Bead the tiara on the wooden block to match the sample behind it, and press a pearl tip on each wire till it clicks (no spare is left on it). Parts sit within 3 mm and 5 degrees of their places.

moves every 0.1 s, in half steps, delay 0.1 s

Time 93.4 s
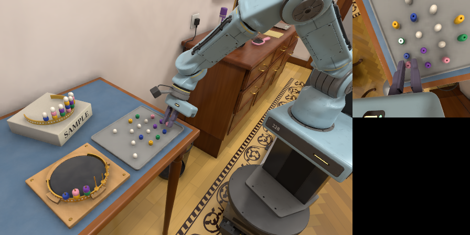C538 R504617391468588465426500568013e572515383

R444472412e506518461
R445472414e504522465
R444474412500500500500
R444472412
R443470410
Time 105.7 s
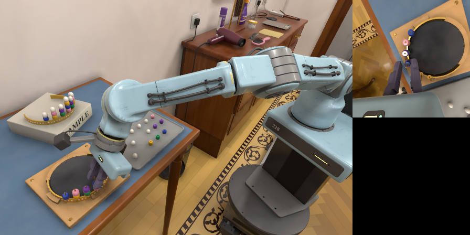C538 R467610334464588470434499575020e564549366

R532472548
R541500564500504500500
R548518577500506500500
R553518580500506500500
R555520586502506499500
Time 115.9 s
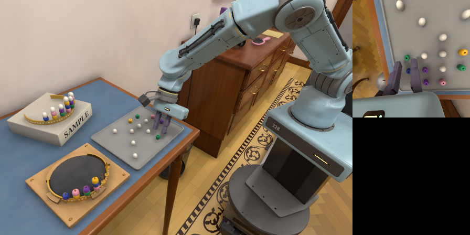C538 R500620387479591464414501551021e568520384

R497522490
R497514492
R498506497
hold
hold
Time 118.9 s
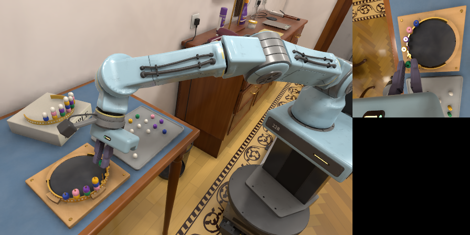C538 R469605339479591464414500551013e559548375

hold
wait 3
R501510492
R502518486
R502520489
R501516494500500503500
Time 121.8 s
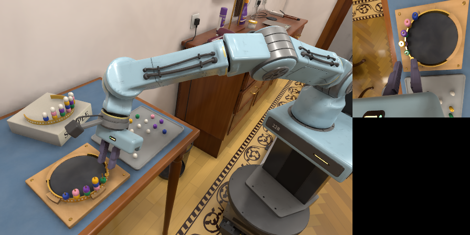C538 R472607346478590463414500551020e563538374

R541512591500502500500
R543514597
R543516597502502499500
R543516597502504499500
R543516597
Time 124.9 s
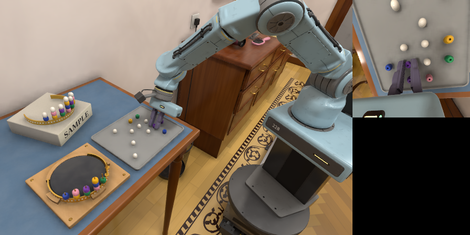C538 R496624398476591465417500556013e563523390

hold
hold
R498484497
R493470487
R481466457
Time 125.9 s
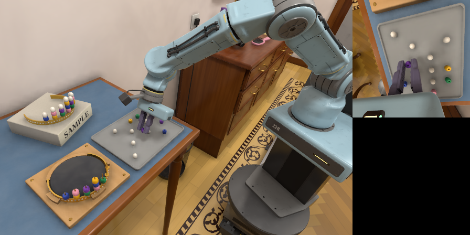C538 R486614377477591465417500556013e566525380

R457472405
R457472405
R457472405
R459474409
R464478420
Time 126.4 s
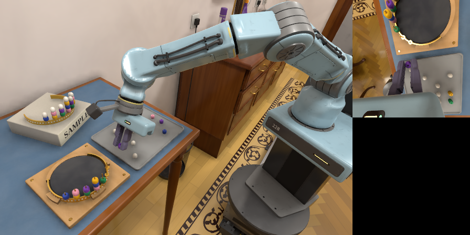C538 R474606351477591465417500556013e564537374

R469482433
R480498462
R490510483
hold
hold
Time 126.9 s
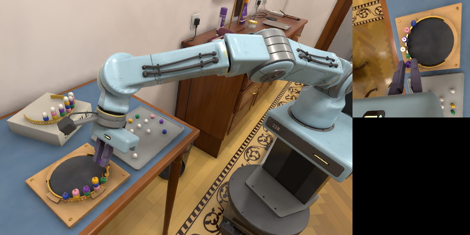C538 R469604339476591465417500556013e560547374

R501500502
hold
hold
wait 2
R500510493
R502518486
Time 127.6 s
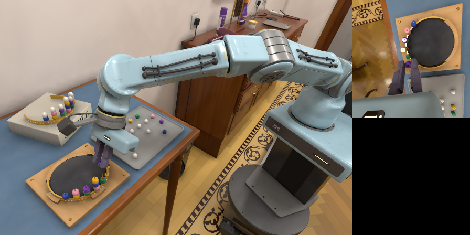C538 R469605339476590464417500556013e560547374

R503520488
R503514493
R500514497500498500500
R499514498
R500516500
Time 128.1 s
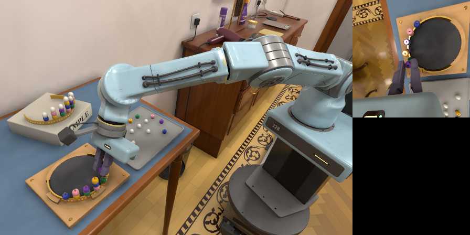C538 R469609337477590464417500555013e560550373

R500520500
R500520500
R500516500
R501510502
hold
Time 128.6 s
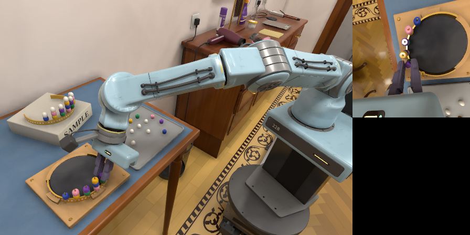C538 R469614337477590464416500555013e559552372

hold
hold
R499500498500500500510
R500500500500500500507
R500500500
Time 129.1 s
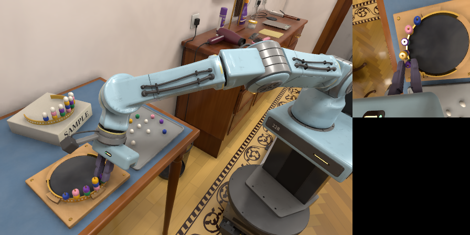C538 R469614337477590464416500555022e559552372

hold
R500498500
R498492501
R498482504
R506464518
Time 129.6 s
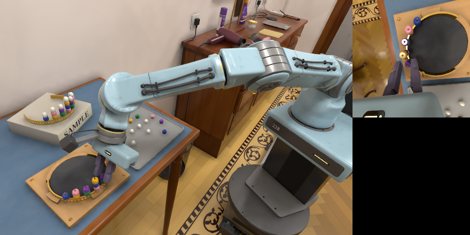C538 R469612337477591464416500555020e559551373

R518452532500496500500
R532468551500492500500
R543500570500492500500
R550514583500490500500
R553516585502488499500
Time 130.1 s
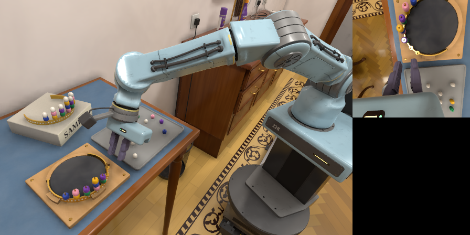C538 R478607352479590463413500549020e565533374

R553518588502490499500
R553516588500490500500
R554516589500488500500
R553516588502488499500
R552518586500488497500e503474532
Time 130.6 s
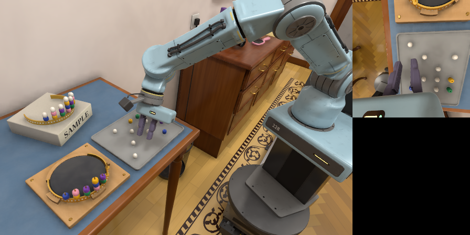C538 R493612376483591461408499540020e568520383

R552516586499490498500
R546514575500490500500
R540512562500492500500
R528510542502494499500
R513504525
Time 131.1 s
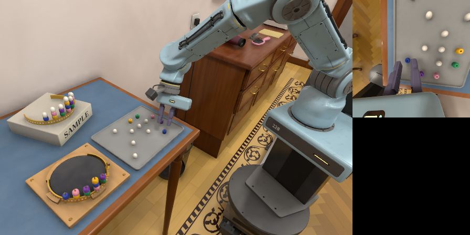C538 R504616394486591460405500532020e568516391

R507502510
hold
hold
hold
hold
R497514492
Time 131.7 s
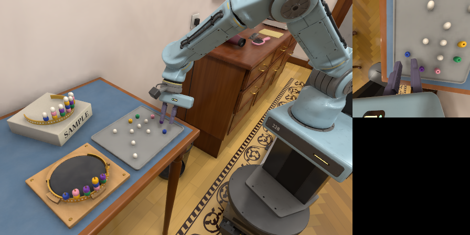C538 R505616396486591460405500532020e568515391

R495526486498498501500
R496532484
R498528487
R497524490
R498516494
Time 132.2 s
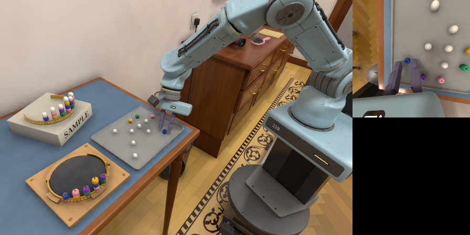C538 R504623392486590460405500531020e565520390

R500508497
hold
hold
R500500500499500498489
hold
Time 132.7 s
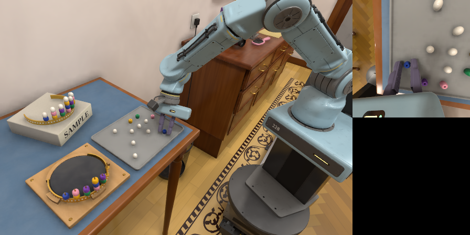C538 R504624392486590459405500531020e565521390

hold
hold
hold
R500498500501500502495
hold
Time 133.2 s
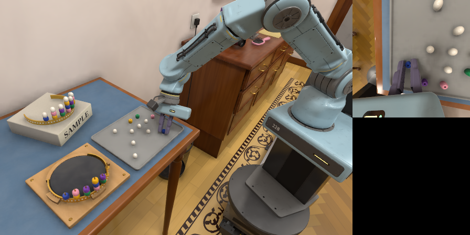C538 R504624392487590459405500531013e565521390

R500500500
hold
hold
hold
R498484497
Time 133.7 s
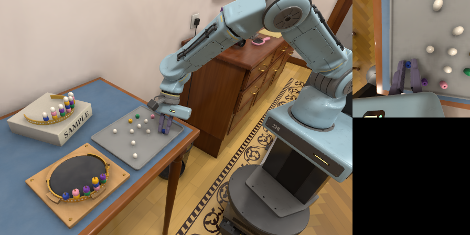C538 R504624392486590460405500531012e565521390

R491470487
R468466462
R444472436
R434474422
R433472420
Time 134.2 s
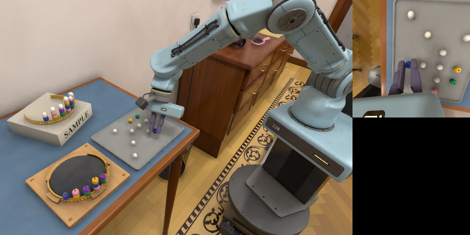C538 R494616380487591460405500531012e566523386

R432472419
R432474419
R436474425
R439474428
R447480437
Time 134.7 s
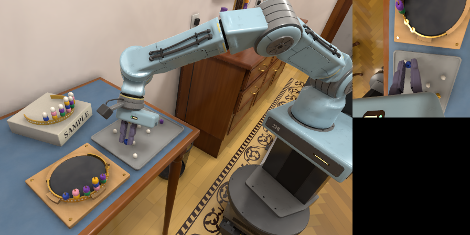C538 R476609359487591460405500531012e560536382

R452484443
R464492457
R481506477
R491510491
hold
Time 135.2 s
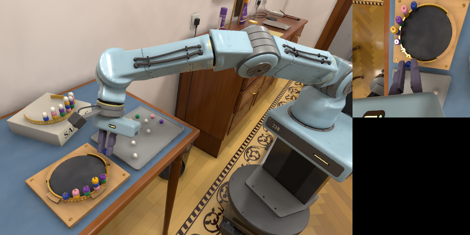C538 R468608349486590460405500531012e555549383

hold
hold
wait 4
R504508495500500497500
R505516489
R505520489
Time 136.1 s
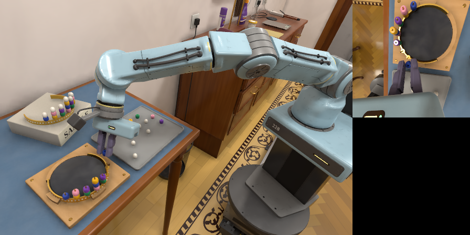C538 R468609349487591460405501532012e555550382

R503516493
R500514497500502500500
R500514500
R501516502
R500520500
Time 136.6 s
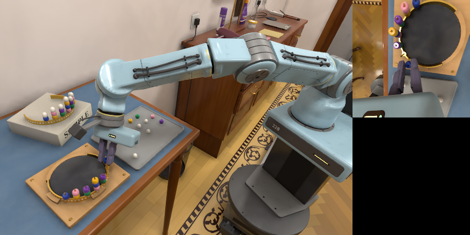C538 R469613347487591460405501532012e555552381

R500520500
R500516500
R500510500
hold
hold
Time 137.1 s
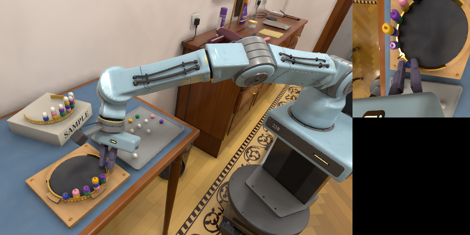C538 R469617347487591460405501532012e554553381

hold
R500500500500500500510
R500500500500500500508
hold
hold
R500496500
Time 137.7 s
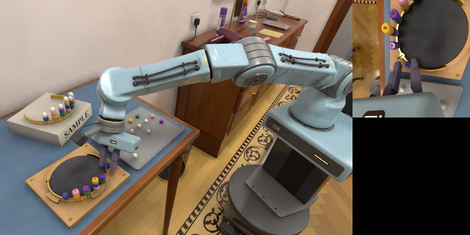C538 R469617347487591460405501532020e554553381

R498488501
R499482516500498500500
R501480539
R505484565497498502500
R510494586494496502500
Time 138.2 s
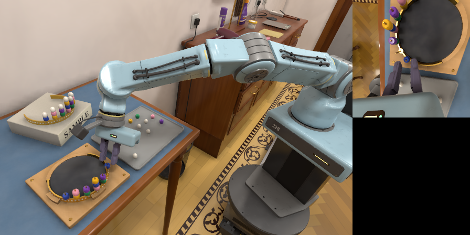C538 R469614353487590459405500531020e555547384

R513504597496494501500
R511506601496494501500
R511504598496494501500
R510504599496496501500
R510506599496496501500
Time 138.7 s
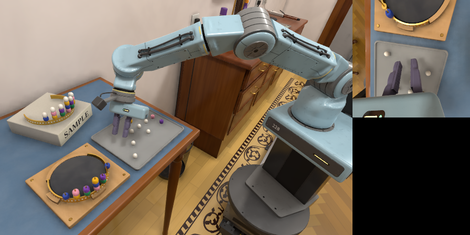C538 R472614379488588454404500526020e554538396

R512506599496494501500
R510506589496494501500
R508504573496496501500
R506502553
R505500534
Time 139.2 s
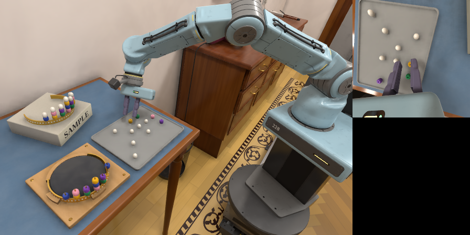C538 R475616403489586450403500522020e552536409

R503500518
hold
hold
hold
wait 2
R498510494498498501500
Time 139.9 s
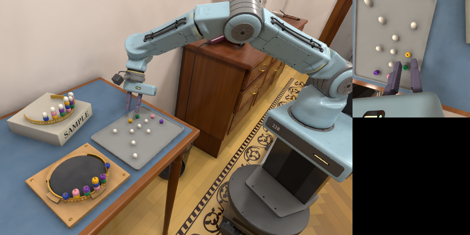C538 R475616406489586450403500522020e552536410

R497518490
R495524486
R496524484498500501500
R498524484
R501520487
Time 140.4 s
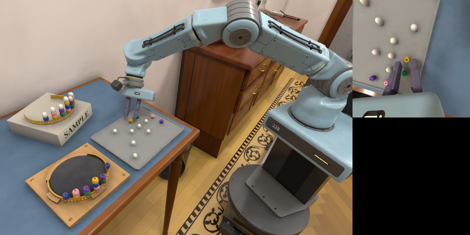C538 R475621403489585449402500522020e550540409

R501514492
R499510496
hold
hold
R500500500500500500488
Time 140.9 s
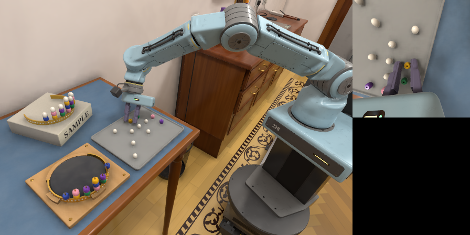C538 R475624401489585449402500521020e550541408

hold
hold
hold
hold
R501500502500500500495
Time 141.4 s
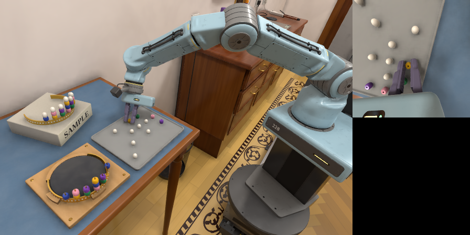C538 R475624401489585449402500521013e550542408

hold
hold
R500500500500500500504
R499498498
R499486498
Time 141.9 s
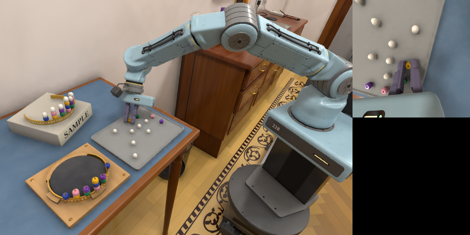C538 R475624401489585449402500522012e550541408

R499474491
R496468461
R493470429
R493470411
R492470407
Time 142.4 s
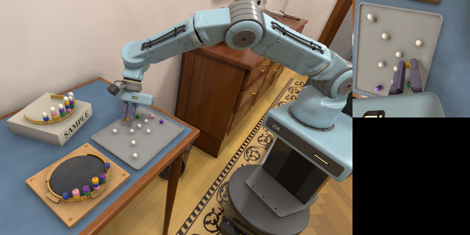C538 R474617391489585449402500521012e552538402

R492470407
R492472407
R493472404
R492472403
R492470407
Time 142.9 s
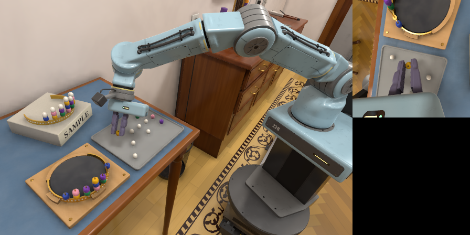C538 R471609365489585449402500521012e555540390

R492472410
R494478420
R494488440
R497500465
R499510486
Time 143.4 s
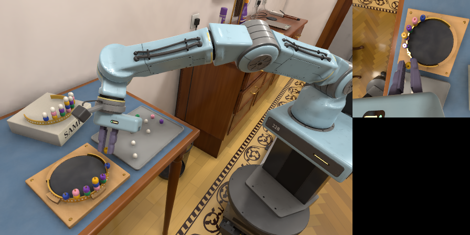C538 R470603345489585449402500522012e555547384

hold
R500504500
hold
hold
hold
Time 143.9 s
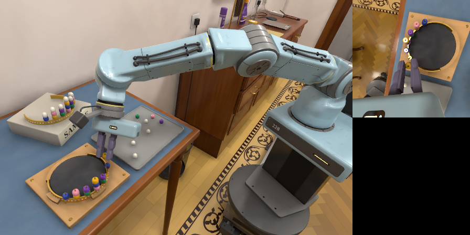C538 R470605344489585449402500522012e555548384

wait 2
R501508492502500499500
R501516484
R502520486
R501516494
R502516499
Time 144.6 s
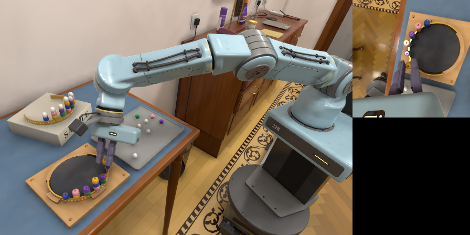C538 R470608341489586450402500522012e554550383

R500518500
R502526499
R500536500
R500532500
R500522500
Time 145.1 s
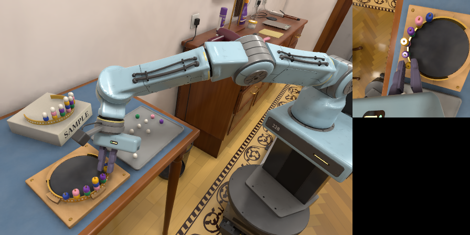C538 R470616341489586450402500522012e554554382

R500512500
hold
hold
hold
R500500500500500500510
R500500500500500500508
